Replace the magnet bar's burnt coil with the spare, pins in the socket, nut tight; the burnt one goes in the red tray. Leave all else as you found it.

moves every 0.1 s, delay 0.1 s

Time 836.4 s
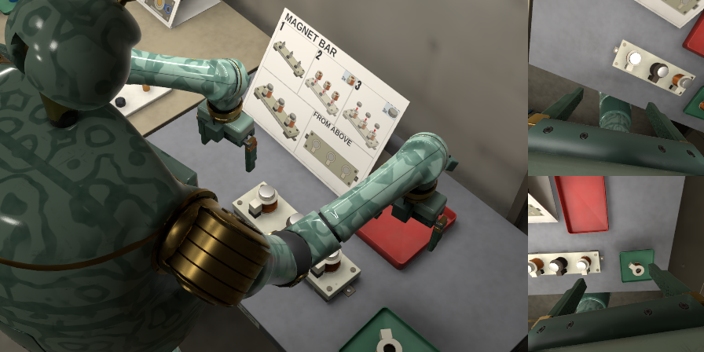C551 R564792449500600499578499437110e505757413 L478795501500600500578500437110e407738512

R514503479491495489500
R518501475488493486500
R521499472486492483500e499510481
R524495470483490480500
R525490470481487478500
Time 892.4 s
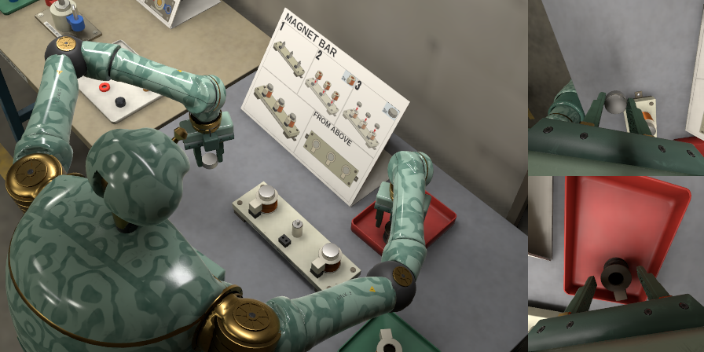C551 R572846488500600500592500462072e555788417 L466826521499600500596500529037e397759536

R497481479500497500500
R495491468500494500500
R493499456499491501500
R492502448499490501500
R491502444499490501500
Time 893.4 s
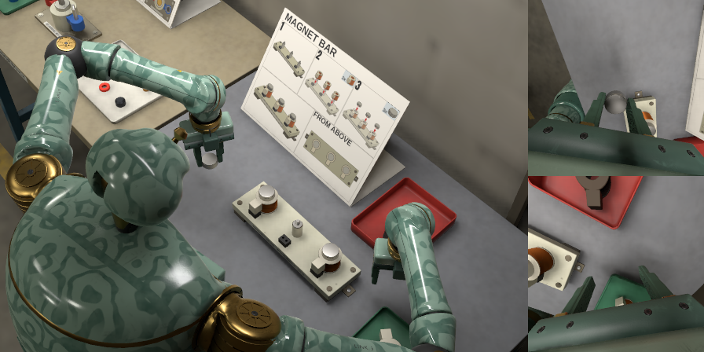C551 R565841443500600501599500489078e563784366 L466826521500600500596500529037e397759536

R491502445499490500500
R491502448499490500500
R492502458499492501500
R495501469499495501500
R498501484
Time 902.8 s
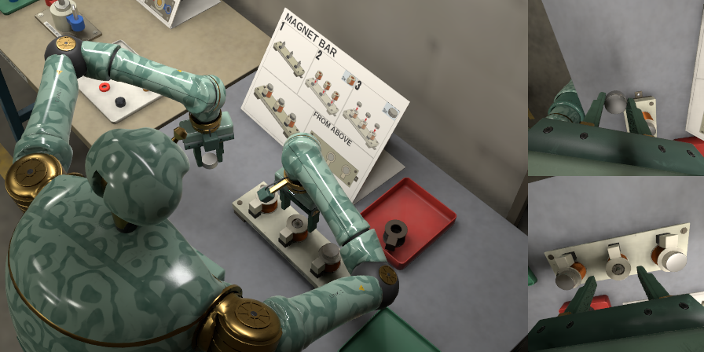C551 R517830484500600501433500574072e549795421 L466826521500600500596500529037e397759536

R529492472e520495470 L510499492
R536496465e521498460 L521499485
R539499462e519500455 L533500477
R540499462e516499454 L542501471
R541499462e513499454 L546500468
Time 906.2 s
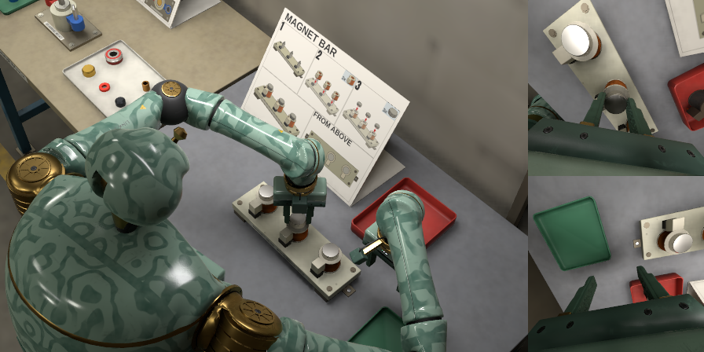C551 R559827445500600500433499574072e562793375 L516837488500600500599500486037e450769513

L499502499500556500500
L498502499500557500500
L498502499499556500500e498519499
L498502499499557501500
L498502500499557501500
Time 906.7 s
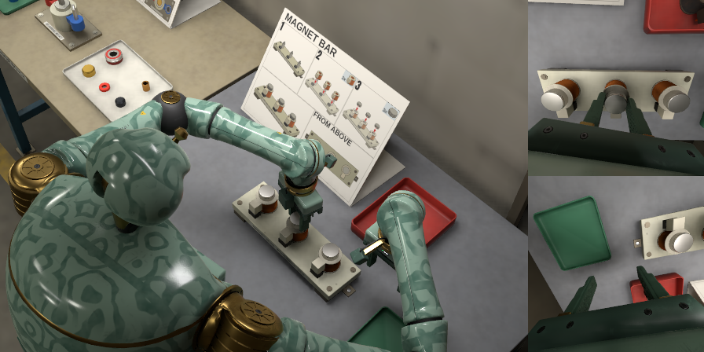C551 R559827445500600501433499574072e562793375 L516837487500600500537500407037e449777513

L498502500500556500500
L497502500500556500500
L497502501499557500500
L497502501500557501500
L498502502500556501500
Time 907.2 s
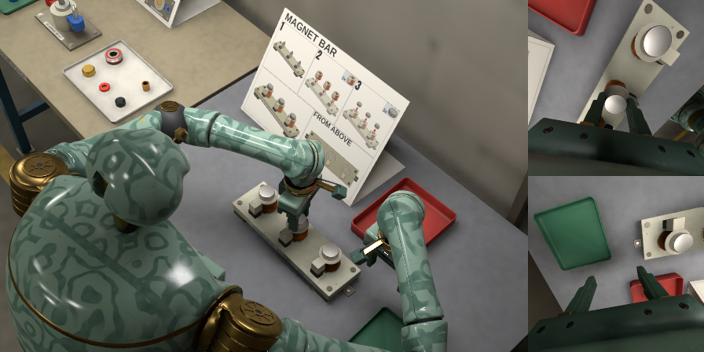C551 R559827445500600501433499574072e562793375 L516837487500600500430500428037e448785512

L498502502500556501500
L498502502500556500500e499515496
L498502502500556500500
L499502502500556500500
L499502502500557500500
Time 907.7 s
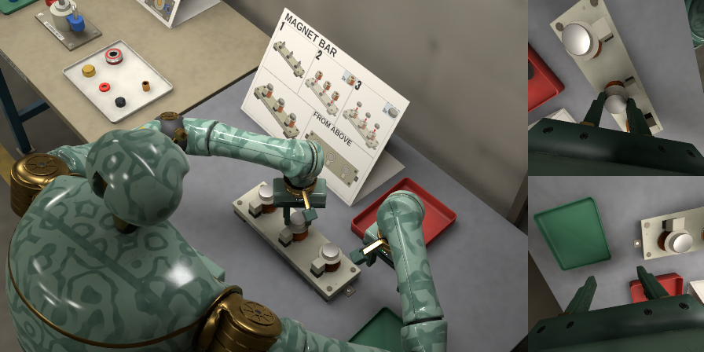C551 R559827445500600501433499574072e562793376 L516837487500600500403500524037e448791510

L499502502500556500500
R500500500 L500502502500556500500e499514493
L500502502500556500500
L500502502500557500500
R500500500 L501502502500557500500
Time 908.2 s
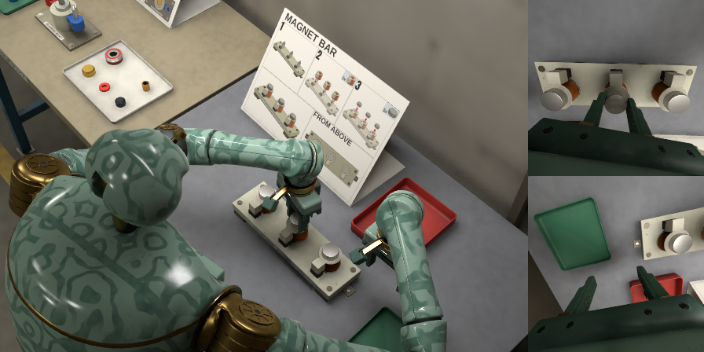C551 R559827445500600501433499574072e562793375 L515837487499600500462500592037e448796507

L501501501500556499500
L501501501500552499500e499513491
L501501500500533500500
L501501500500513500500
hold
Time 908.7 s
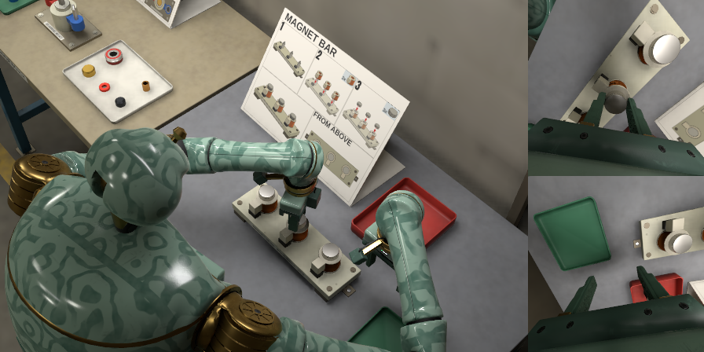C551 R559827445500600500433500574072e562793375 L515838487499600501541500591037e448800504

hold
L500500500
hold
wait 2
L500499500
hold
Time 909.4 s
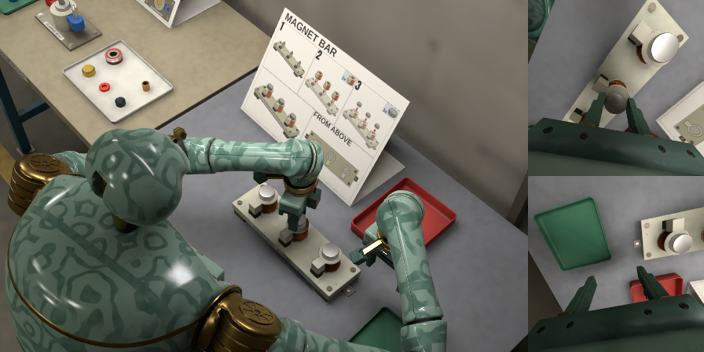C551 R559827445500600500433499574072e562793375 L515838487499600501541500591037e448800504

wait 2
L500499500500499500511
L500501500500497500500
L501502499500491500500
L500501499500473499500
L499500500500455499500
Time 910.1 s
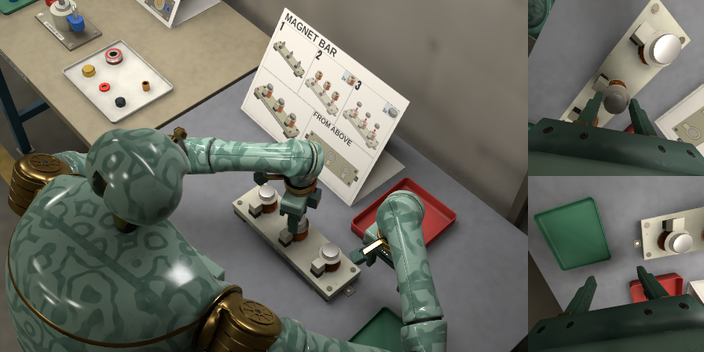C551 R559827445500600500433499574072e562793375 L516838487499600500530500595048e448800504

L499500500500447500500
L500499499500445500500e501491505
L500499500500446500500
L499500500500445500500
L499500500500445500500
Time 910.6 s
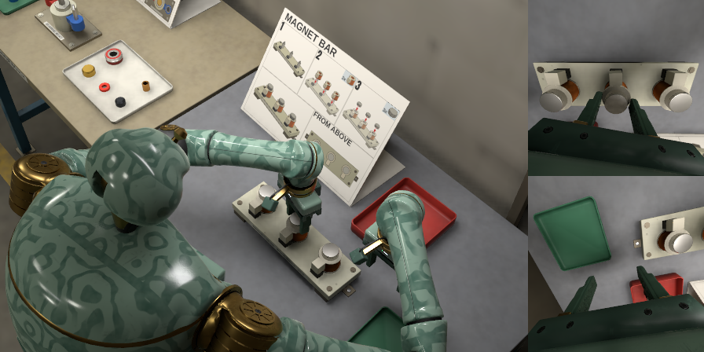C551 R559827445500600500433499574072e562793375 L516838487500600500437500577048e448794508

L499499499500445500500
L500499500500446500500e501491504
L500499500500445500500
L499499500500445500500
L499499500500445500500
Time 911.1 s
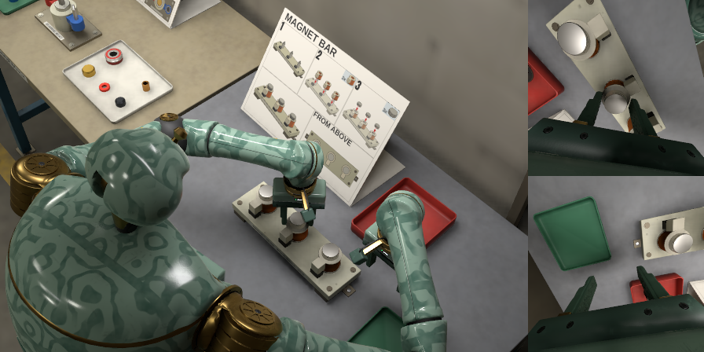C551 R559827445500600500433499574072e562793375 L516838487500600500400500496048e448790510

L499500499500445500500
L500499499500444500500
L500499500500445500500e501491502
L500499500500445500500
L499500500500446500500
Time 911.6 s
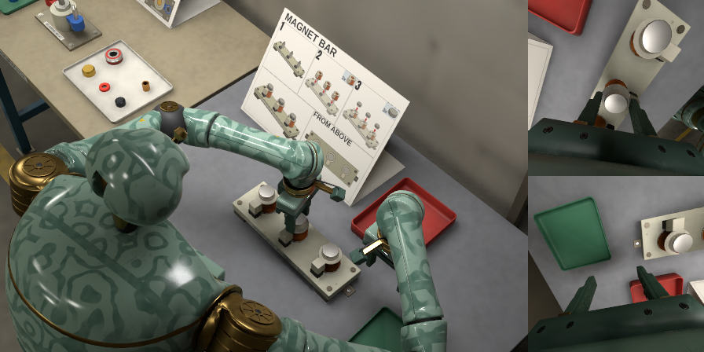C551 R559827445500600500433499574072e562793375 L516838487500600501453501412048e448784512

L499499499500444500500
L499499499500444500500
L500499499499446500500
L500500500500445500500
L500499500500445500500
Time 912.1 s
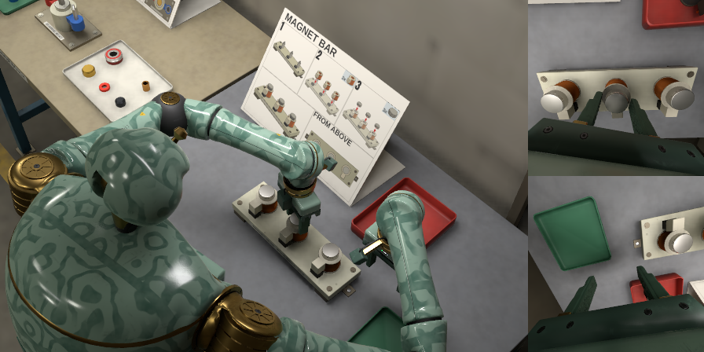C551 R559827445500600500433499574072e562793375 L516838487499600500560500420048e449775513

L499499500500445500500
L499499499500445500500e500490501
L499500499500446500500
L500500500500449500500
L500499500501468500500
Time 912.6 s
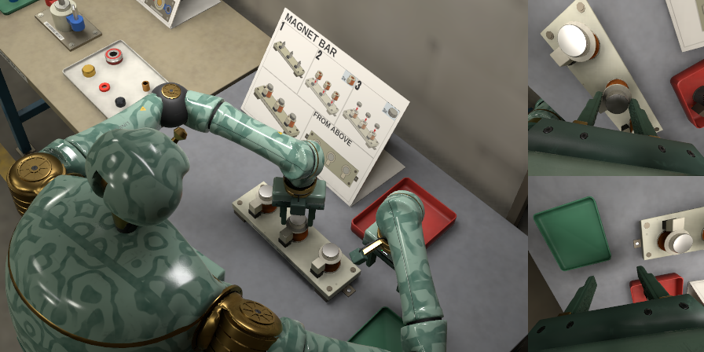C551 R559827445500600500433499574072e562793375 L516838487499600500600501510048e450769513

hold
hold
L499500500500500500472
hold
hold
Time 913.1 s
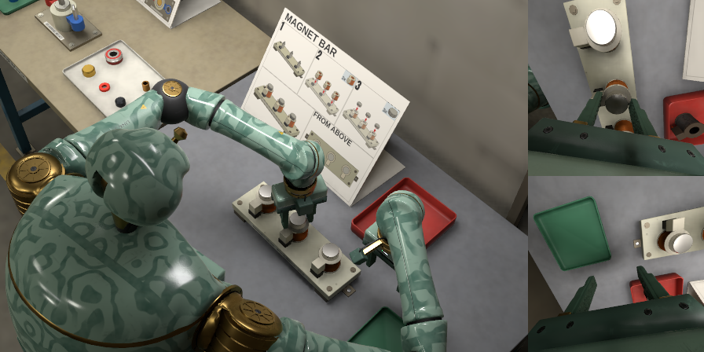C551 R559827445500600500433499574072e562793375 L516838487500600501596500529038e451768513

hold
L498500499500505500500
L498500499499524500500
L498500499499544500500
L498500499499554500500
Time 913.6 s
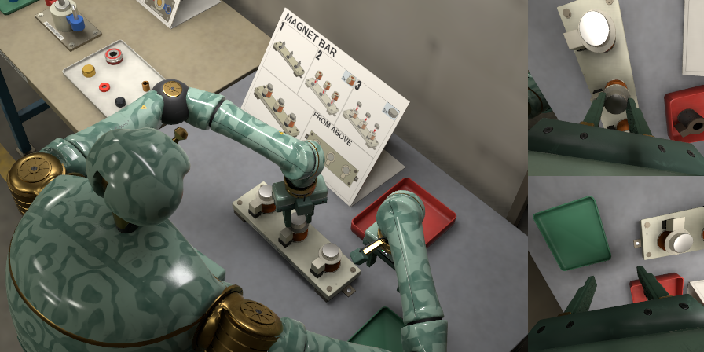C551 R559827445500600500433499574072e562793375 L516838487500600500600500506037e450770513

L498500499499557500500
L498500499499556500500
L498500499499557500500
L498500499499556500500
L498500499499556500500
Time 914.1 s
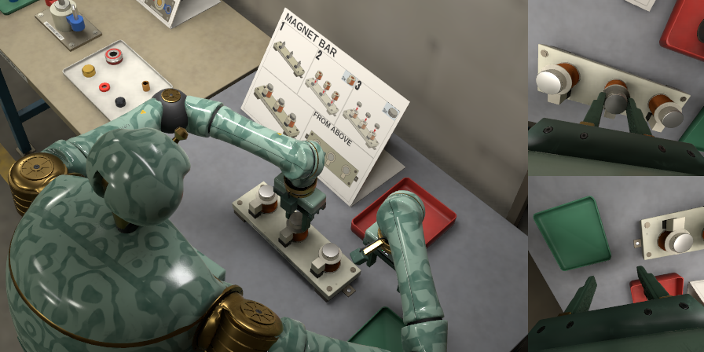C551 R559827445500600500433499574072e562793375 L516838487500600501556500417037e449777513

L498500499499557500500
L498500499499557501500
L498500499499557501500e498516497
L498500499499557500500
L498500499499557500500
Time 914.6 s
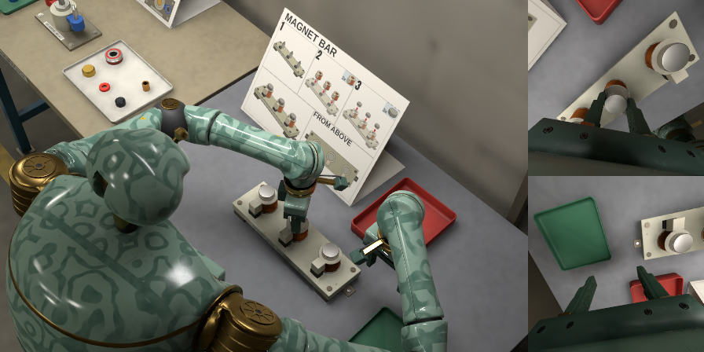C551 R559827445500600500433499574072e562793375 L516838487500600500466500406037e448783512

L498500499500557501500
L498500499500556501500
L498500500500557501500
L498500500499556501500
L498500500499556501500
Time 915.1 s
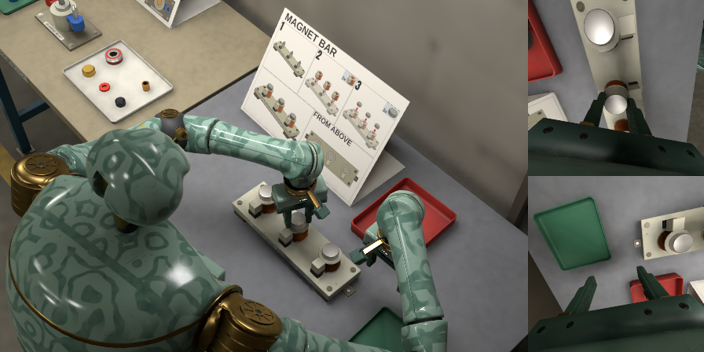C551 R559827445500600500433499574072e562793375 L516838487500600500400500492037e448790510

L498500500500557500500e499514493
L498500499500557500500
L498500499500557500500
L498500499500557500500
L498500499500557500500
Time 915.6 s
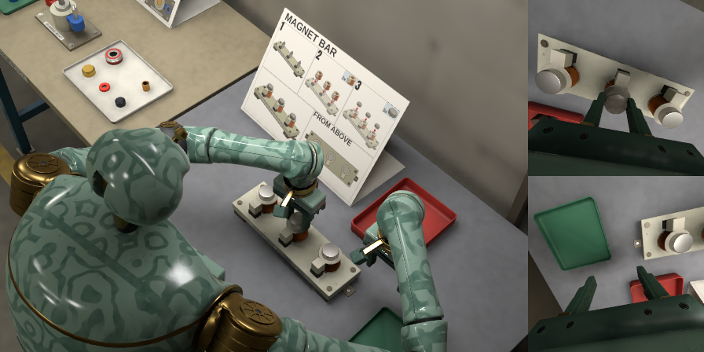C551 R559827445500600500433499574072e562793375 L516838487500600500443500582037e448796507

L498500499500557500500e500512492
L498500499500556500500
L498500499500553500500
L498500499500533500500
L498500499500514500500
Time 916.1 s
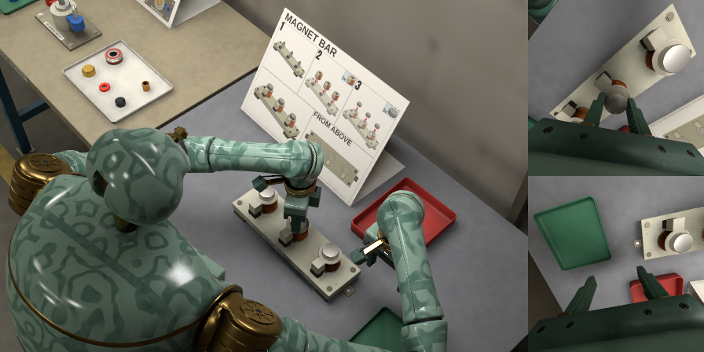C551 R559827445500600500433499574072e562793375 L516838487500600500530500595037e448800504

hold
hold
L499499500
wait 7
L499499500500499500511
L499500499500497500500
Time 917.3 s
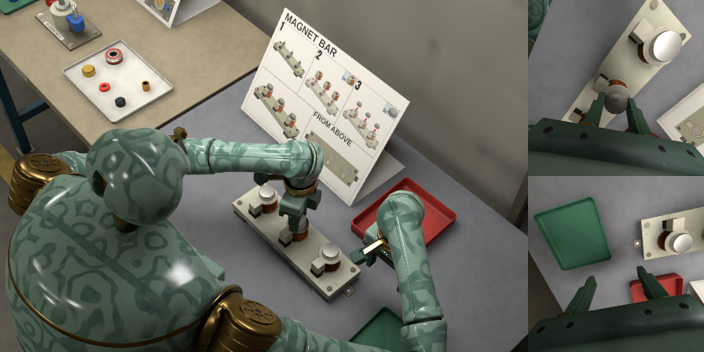C551 R559827445500600500433499574072e562793375 L516838487500600500541500591040e448800504

L499500499500492500500
L499500499500474500500
L499499500500455500500
L500499500500446500500
L500500500500445500500
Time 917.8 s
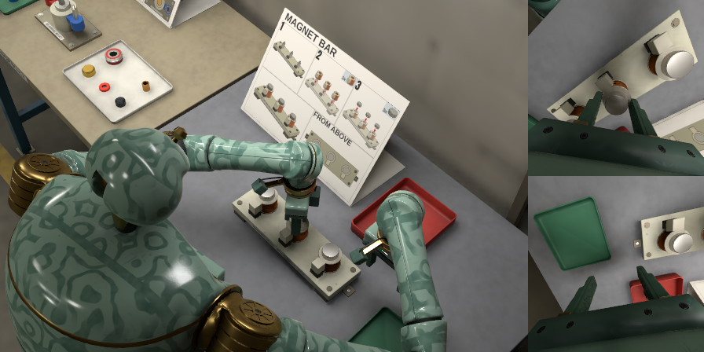C551 R559827445500600500433499574072e562793375 L516838487500600500493500600048e447797506

L499499500500445500500e500492505
L499499500500446500500
L500499500500445500500
L500500500500444501500
L499499500500446501500
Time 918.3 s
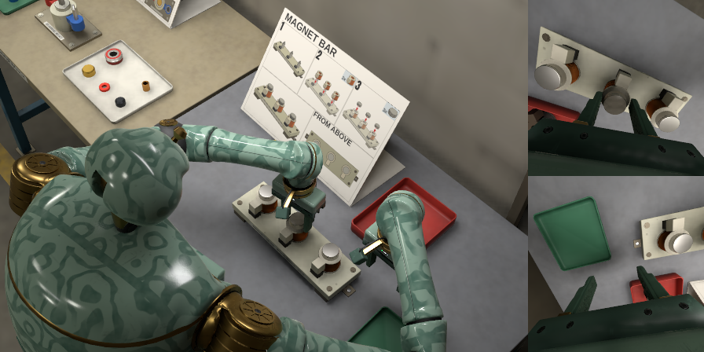C551 R559827445500600500433499574072e562793375 L516839487500600500416500554048e447793509

L499499500500445500500
L499499500500445500500e500492504
L500499500500445500500
L500500499500445500500
L500499499501445500500
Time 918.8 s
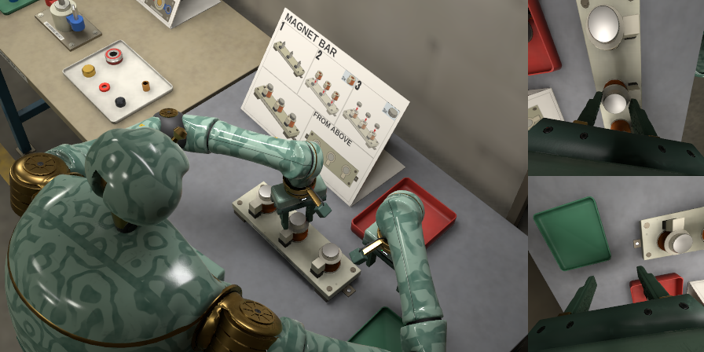C551 R559827445500600500433499574072e562793375 L516839487500600500410500456048e448787511

L499499500500446500500
L500499500500444500500
L500499500500445500500
L500499499500445500500e501491501
L499499499500446500500
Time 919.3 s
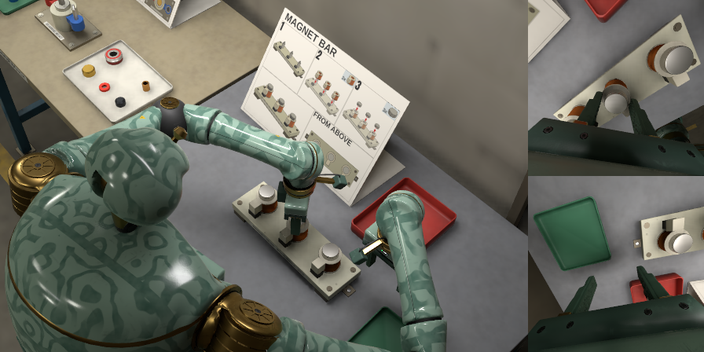C551 R559827445500600500433499574072e562793375 L516838487500600501502501400048e449780513

L499500500500444500500
L500500500500444500500
L500499500500445500500
L499499499500446500500
L499499500500445500500
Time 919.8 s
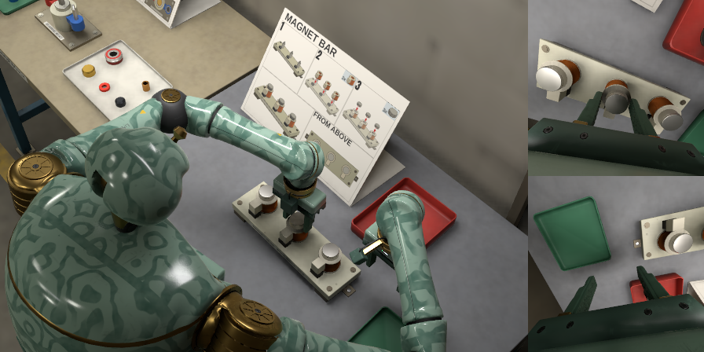C551 R559827445500600500433499574072e562793375 L516838487499600500582501442048e449774513

L499499500500445500500
L500499500500449500500
L500499499500468500500
L500499500500489499500
L499500500
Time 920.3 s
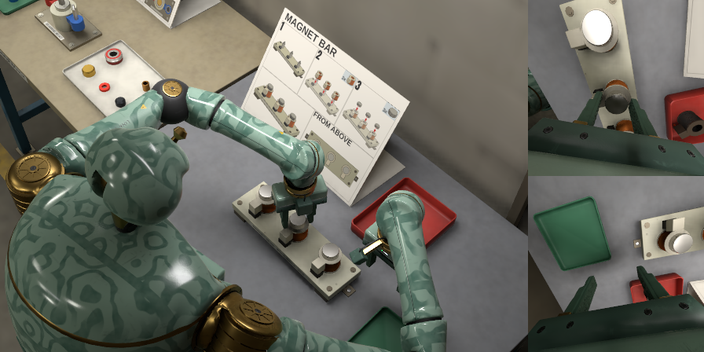C551 R559827445500600500433499574072e562793375 L516838487499600500596501529048e450767513

L499500500500500500472
hold
hold
hold
L498499499500504500500
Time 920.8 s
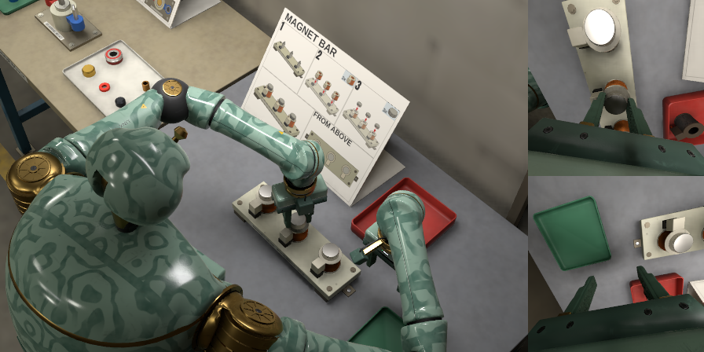C551 R559827445500600500433499574072e562793375 L516838487500600500596500529037e450767513

L499500499500524500500
L498500499500545500500
L498500499500554500500
L498500499500556500500
L498500499500557500500e498517500
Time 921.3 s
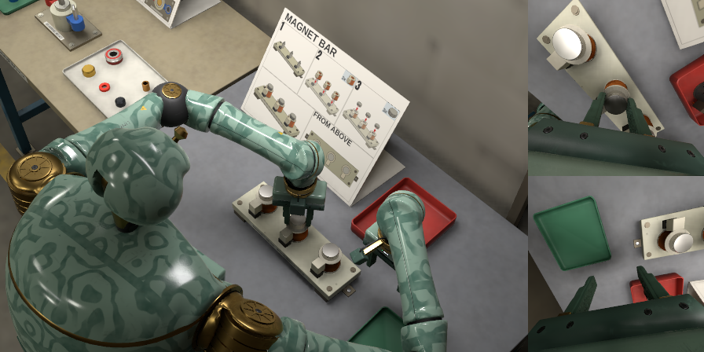C551 R559827445500600500433499574072e562793375 L516838487500600500597500476037e450771513

L498500499500557500500
L498500499500557500500
L497500499499557501500
L497500499499557501500
L497500499500557500500
